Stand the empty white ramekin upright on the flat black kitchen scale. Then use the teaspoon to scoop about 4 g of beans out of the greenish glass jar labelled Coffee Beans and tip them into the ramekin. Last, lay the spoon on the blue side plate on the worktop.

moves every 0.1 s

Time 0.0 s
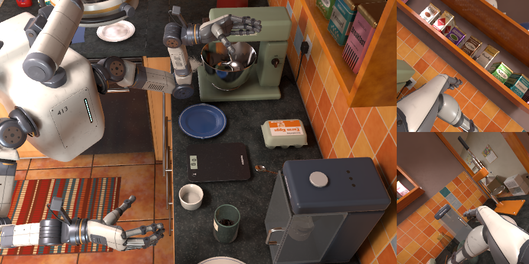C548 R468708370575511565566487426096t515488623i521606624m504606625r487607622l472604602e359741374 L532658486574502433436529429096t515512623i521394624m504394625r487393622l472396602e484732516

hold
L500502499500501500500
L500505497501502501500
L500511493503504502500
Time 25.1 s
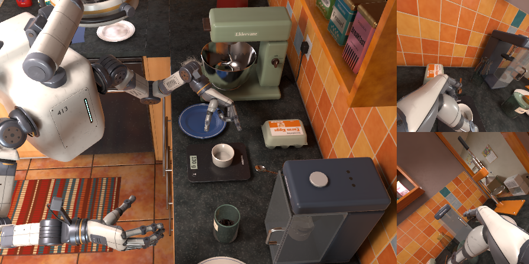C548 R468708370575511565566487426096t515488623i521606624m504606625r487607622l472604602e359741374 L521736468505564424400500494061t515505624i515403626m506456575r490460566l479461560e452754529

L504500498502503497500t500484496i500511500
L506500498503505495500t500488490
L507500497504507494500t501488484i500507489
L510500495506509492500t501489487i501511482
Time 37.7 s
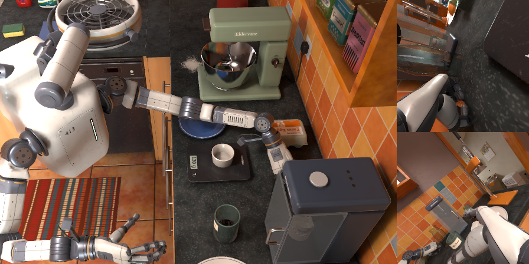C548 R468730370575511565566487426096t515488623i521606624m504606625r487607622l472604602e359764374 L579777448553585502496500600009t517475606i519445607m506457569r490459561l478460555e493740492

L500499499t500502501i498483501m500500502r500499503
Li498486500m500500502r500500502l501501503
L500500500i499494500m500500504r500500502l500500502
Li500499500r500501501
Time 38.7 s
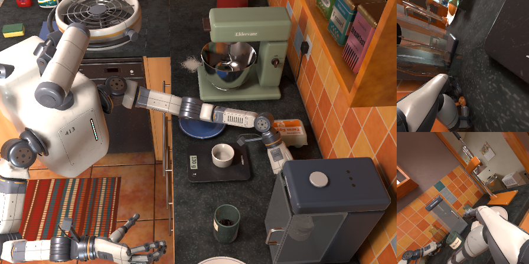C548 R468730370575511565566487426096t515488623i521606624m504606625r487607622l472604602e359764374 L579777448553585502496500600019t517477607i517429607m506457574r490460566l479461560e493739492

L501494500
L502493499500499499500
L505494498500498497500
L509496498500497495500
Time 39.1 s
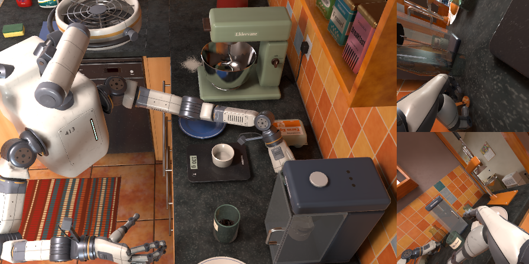C548 R468730370575511565566487426096t515488623i521606624m504606625r487607622l472604602e359764374 L580775448554584503495500600019t517477607i517429607m506457574r490460566l479461560e494739492

L511498496501496493500
L513499496501495492500
L514500496501495492500
L512500496500496493500
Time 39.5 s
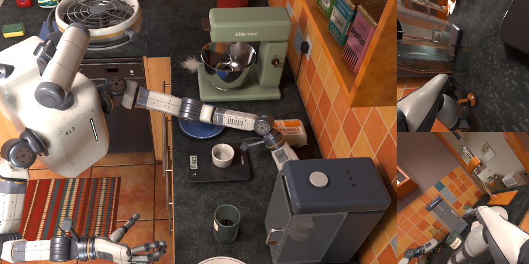C548 R468730370575511565566487426096t515488623i521606624m504606625r487607622l472604602e359764374 L586773446563577508488500599019t517477607i517429607m506457574r490460566l479461560e493738489

L508500497500498495500
L504500499
L502499499500499499500
hold
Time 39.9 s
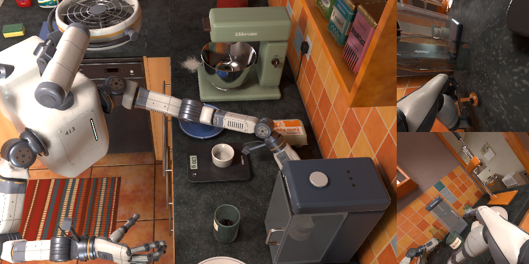C548 R468730370575511565566487426096t515488623i521606624m504606625r487607622l472604602e359764374 L589773446566574510485500599019t517477607i517429607m506457574r490460566l479461560e493738488

hold
hold
L500502501
L501505501
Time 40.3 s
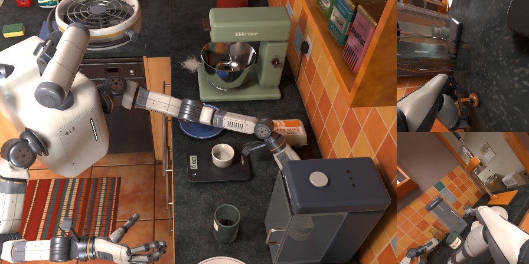C548 R468730370575511565566487426096t515488623i521606624m504606625r487607622l472604602e359764374 L589774446566574510485500599019t517477607i517429607m506457574r490460566l479461560e493738488

L501507501
L500506500
L500506500
L500505500
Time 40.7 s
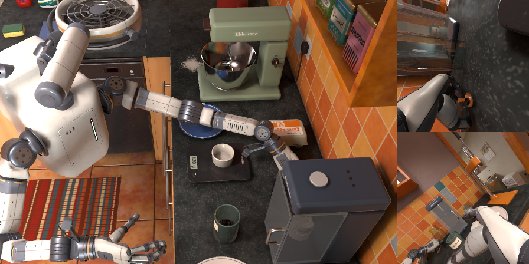C548 R468730370575511565566487426096t515488623i521606624m504606625r487607622l472604602e359764374 L589777446566574510485500599019t517477607i517429607m506457574r490460566l479461560e493738487

L500504500
L500503500
L500503500
Lt501500500
hold
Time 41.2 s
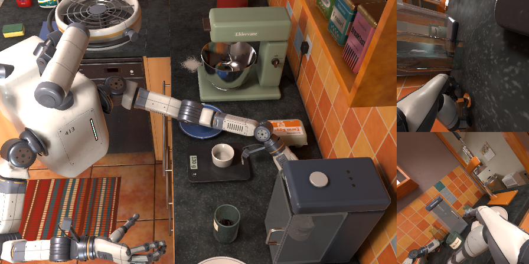C548 R468730370575511565566487426096t515488623i521606624m504606625r487607622l472604602e359764374 L589777446566574510485500599019t516477606i517429607m506457574r490460566l479461560e493738486

L500502500
hold
hold
Lt501495500i500505500
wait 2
Li501505500
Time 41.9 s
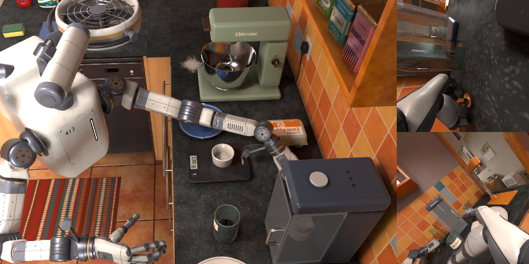C548 R468730370575511565566487426096t515488623i521606624m504606625r487607622l472604602e359764374 L589777446566574510485501599013t517473606i517433607m506457574r490460566l479461560e493738486

L500501501
Lt500503500i500505500
Li500505500
L500502500
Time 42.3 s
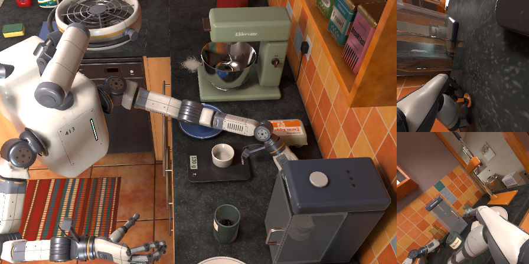C548 R468730370575511565566487426096t515488623i521606624m504606625r487607622l472604602e359764374 L589777446566574510485501599012t517475606i518439607m506457574r490460566l479461560e493738487

Li500505500
Li500504500
L500501501i500504500
Li500504500
Li500504500
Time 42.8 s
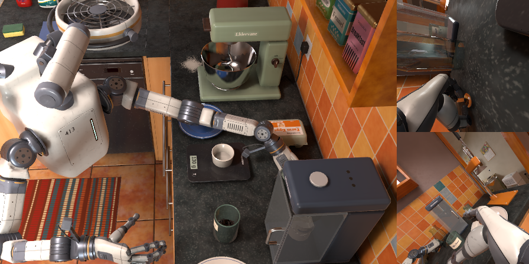C548 R468730370575511565566487426096t515488623i521606624m504606625r487607622l472604602e359764374 L589777446566574510485501599011t517475606i518442607m506457574r490460566l479461560e493738487

Li500504500
Li500504500
Li500502500
Lt500497499i500502499m500500499r500500499l500500499
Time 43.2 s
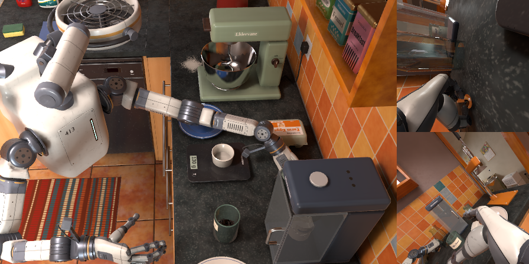C548 R468730370575511565566487426096t515488623i521606624m504606625r487607622l472604602e359764374 L589777446566574510485501599009t517475606i519446608m506457574r490460566l479461560e493738487

Lt501494499i501504498m500500497r500500497l500500497
Lt501492498i501506497m500500497l501500497
L500500500m500500497r500500497
L500500500t501496499i501504499m500500497r500500497l501499497
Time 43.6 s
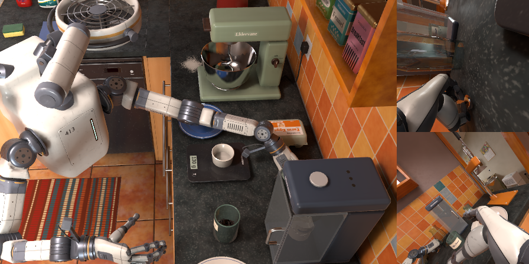C548 R468730370575511565566487426096t515488623i521606624m504606625r487607622l472604602e359764374 L589777446566574510485500599000t517469605i520450606m506457571r490460563l479461557e493738487

Lt500498499i500503500m500500497
Lt500500499i500502500m500500497r500500497
Lt500499499i500503499m500500497l500500498
Lm500499498r500499498l500499498
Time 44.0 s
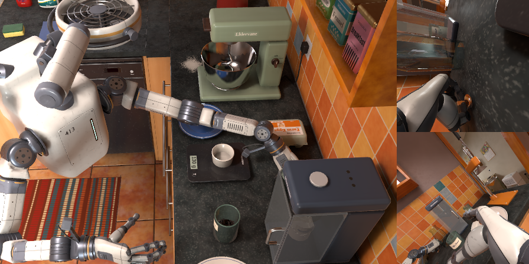C548 R468730370575511565566487426096t515488623i521606624m504606625r487607622l472604602e359764374 L589777446566574510485500599000t517469606i520450606m506457567r490460560l479460554e493738487

Li500502500
Lt500498499i500503499m500499499l500499499
Lt501497498m500499498r499499499
Li501504498r499499498l500499499
Lt501495497i501505497m500500498
Lr500499498l500500499
L499501500499498501500m500500499
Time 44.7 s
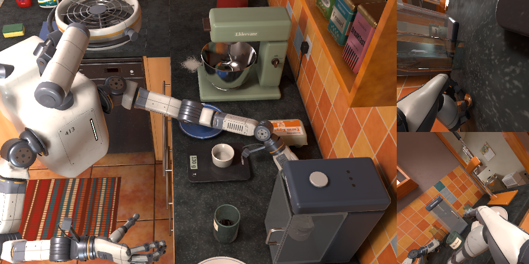C548 R468730370575511565566487426096t515488623i521606624m504606625r487607622l472604602e359764374 L589777446566574510485500599000t518467607i519450607m507455563r490458557l478458552e493738487

L497501501498495502500r500499499
L495500501498493503500
L494500501496490504500
L493500501495488504500t500498497
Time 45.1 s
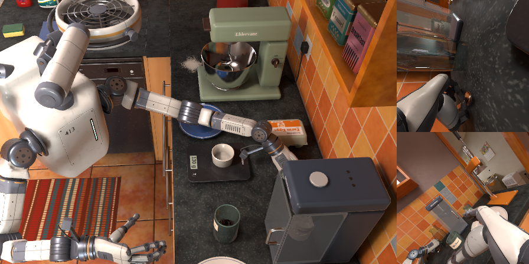C548 R468730370575511565566487426096t515488623i521606624m504606625r487607622l472604602e359764374 L587777446563577513477502597000t518467607i520450606m507455563r490457556l478458551e492742490

L492501501495487505500t499500498i500502499
L491501501495487505500t499501498i500502500
L491500501495487505500t500500498m500500501r500500501l500500501
L491500502495487505500i500501500m500500502
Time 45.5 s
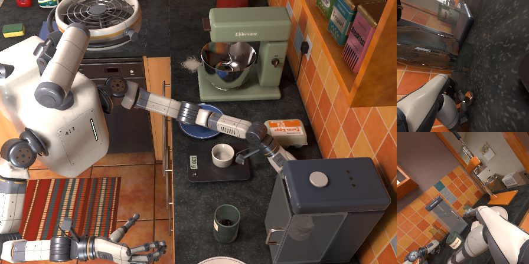C548 R468730370575511565566487426096t515488623i521606624m504606625r487607622l472604602e359764374 L583777447554582518458507591000t517468606i520451606m507455563r490457556l478458551e491746494

L492500502495487505500t501497499i501503499r500500502
L492500502495487505500m500500502l501501501
L491501501495487505500r500501501
L491501500495487506500
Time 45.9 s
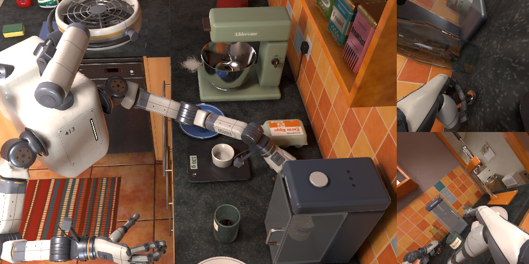C548 R468730370575511565566487426096t515488623i521606624m504606625r487607622l472604602e359764374 L578777448543588522438510578000t517467606i520450608m507455565r490458558l478459553e490748495

L492501500495487506500i500505497
L492501500495487505500t500497498m500500499r500499499
L492501499495486505500i500506496m500500498l500499499
L492502499495487505500t501496497i501506496r500499498
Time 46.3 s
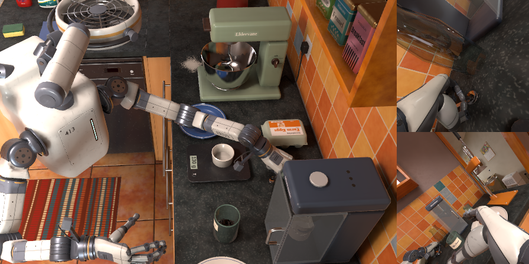C548 R468730370575511565566487426096t515488623i521606624m504606625r487607622l472604602e359764374 L575777448532592522425511565000t517467607i520451607m507455565r490458558l479459553e490749493

L492501499495487505500t501494497i501506496m500500498l500499499
L492500499495487505500i501505498
L492500499495487505500t500497499i500504499l500500499
L492500499495487505500t500498500i500502499m500500501
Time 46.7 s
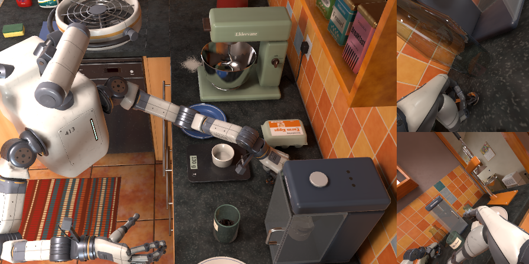C548 R468730370575511565566487426096t515488623i521606624m504606625r487607622l472604602e359764374 L570777448519596520411509546000t517464605i520453606m507455563r490457556l478458551e489750491

L492501499496487505500i500499500r500500501l501500501
L492501500496487505500t501497499i500500499
L493501500496490504500m500500501
Lt501496498
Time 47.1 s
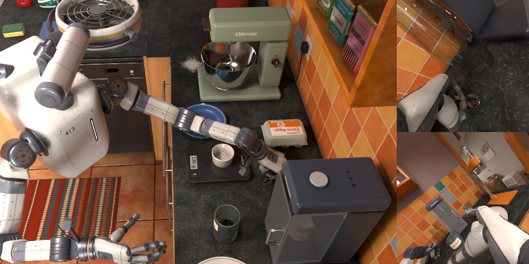C548 R468730370575511565566487426096t515488623i521606624m504606625r487607622l472604602e359764374 L566778447509598516404505528000t518464606i520452606m507455564r490457557l479458552e489751489

Li500502499
L500500500500500500500t500496498
L500499500t500498499i500499500m500500501r500501501
L500497500t500503501i499491501m500502504r500502504l501502504
L501495500500501500500t500509502i497483501m500501508r500500504l500501503
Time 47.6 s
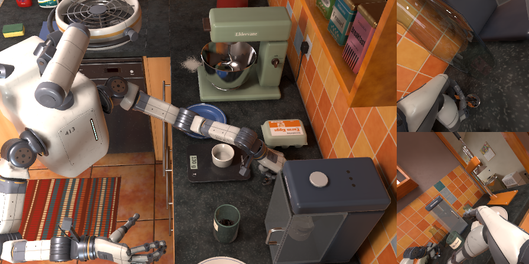C548 R468730370575511565566487426096t515488623i521606624m504606625r487607622l472604602e359764374 L566777447509598515404504527000t517463605i520450606m507456566r490458559l479459553e489750489

L502493501500503500500t500510501i498483501m500501508r500500504l500502506
L503493502500507500500t500508501i498489501r500500503
L504495502500511501500t500504500
L505498503500513501500r500500502
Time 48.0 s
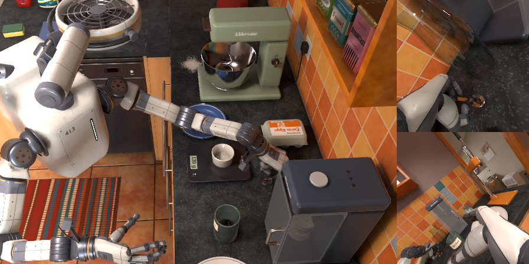C548 R468730370575511565566487426096t515488623i521606624m504606625r487607622l472604602e359764374 L567775448510598514407504537013t517473607i517433608m507457574r490459564l479461559e490749490

L506500504500515501500r500500502l500500501
L507500504500516501500
L507499503500516502500r500501501
L506499503500515502500
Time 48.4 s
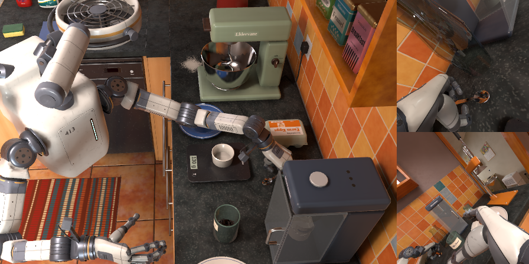C548 R468730370575511565566487426096t515488623i521606624m504606625r487607622l472604602e359764374 L570774449511599512418502558014t517474607i517433608m507457574r490459565l479461560e491746492

L506500504499515501500
L506500504499515501500
L507499504500515501500
L505500502501512501500
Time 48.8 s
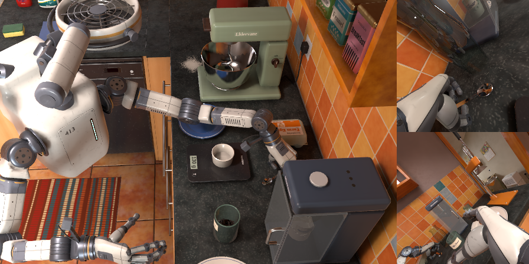C548 R468730370575511565566487426096t515488623i521606624m504606625r487607622l472604602e359764374 L573774451511599509434501575014t517474607i517433608m507457574r490459566l479461560e493739490

L503500502501508500500
L502500501500504500500
hold
hold
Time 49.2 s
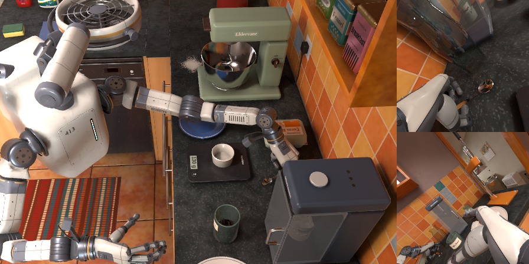C548 R468730370575511565566487426096t515488623i521606624m504606625r487607622l472604602e359764374 L574774451511599508440500580014t517474607i517433608m507457574r490459566l479461560e494735488

hold
hold
L500502500
L500505500
L500507500
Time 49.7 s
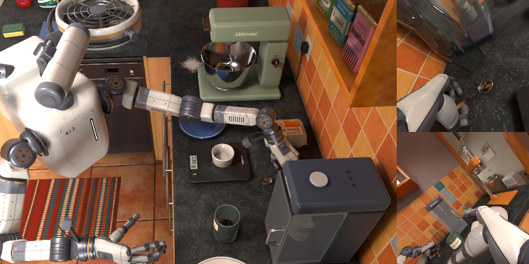C548 R468730370575511565566487426096t515488623i521606624m504606625r487607622l472604602e359764374 L574775451511599508439500580014t517474607i517433608m507457574r490459566l479461560e494736488

L500507500
L500507500
L500506500
L500505500
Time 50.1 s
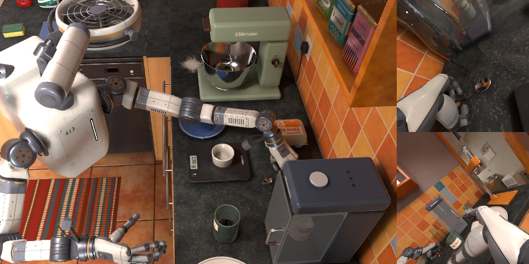C548 R468730370575511565566487426096t515488623i521606624m504606625r487607622l472604602e359764374 L574778451511599508439500580014t517474607i517433608m507457574r490459566l479461560e494737488

L500504500
hold
L499502500i500499501
hold
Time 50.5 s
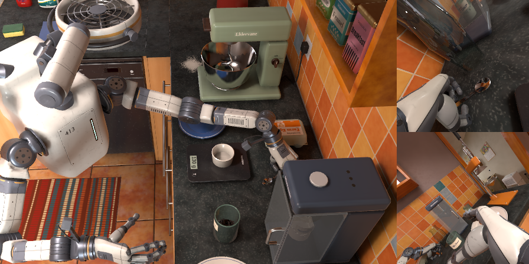C548 R468730370575511565566487426096t515488623i521606624m504606625r487607622l472604602e359764374 L574778451511599508439500580014t517474607i517433607m507457574r490459566l479461560e494737488

hold
L500502501t500497500i500501501
Lt500495500i500504501
hold
Lt500497500i500505501
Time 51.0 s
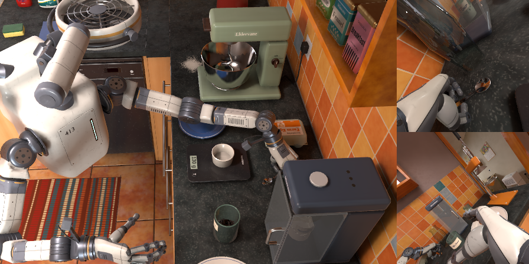C548 R468730370575511565566487426096t515488623i521606624m504606625r487607622l472604602e359764374 L574778451511599508439501580008t517470607i518437607m507457574r490459566l479461560e494737488

Lt500498500i500505501
Lt500498500
Lt500503500i501505500
L499502501i501505500
